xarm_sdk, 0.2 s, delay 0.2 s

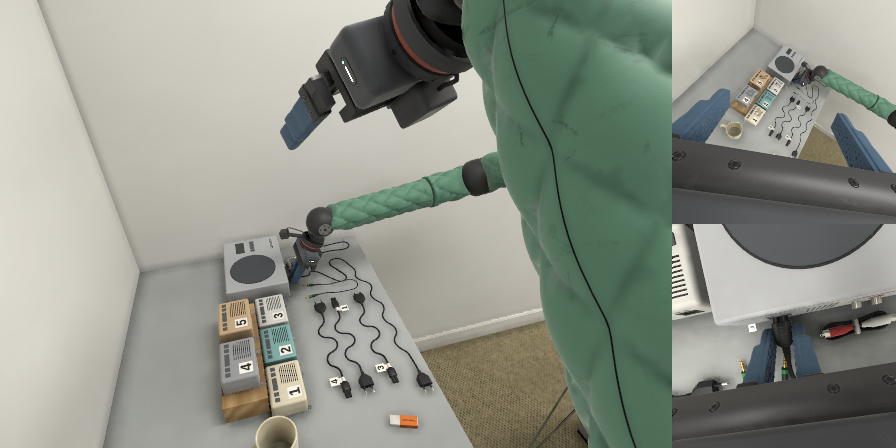R 826 -529 40, 43 9 -90, 21 -98 0, 19. L 721 27 725, 36 -69 -63, -84 -54 12, 110. Camera 757 390 840, -6 -83 -55, -100 8 -1
right.set_servo_cartesian([826.1, -529.5, 39.6, 179.9, -26.3, 12.2])
right.set_gripper_position(145)
left.set_servo_cartesian([721.3, 27.5, 724.6, 169.3, -50.5, -49.1])
left.set_gripper_position(850)

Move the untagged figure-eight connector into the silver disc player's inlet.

right.set_servo_cartesian([838.4, -527.0, 39.8, 180.2, -27.3, 12.0])
right.set_gripper_position(2)
left.set_servo_cartesian([721.6, 26.5, 724.5, 169.3, -50.5, -49.0])
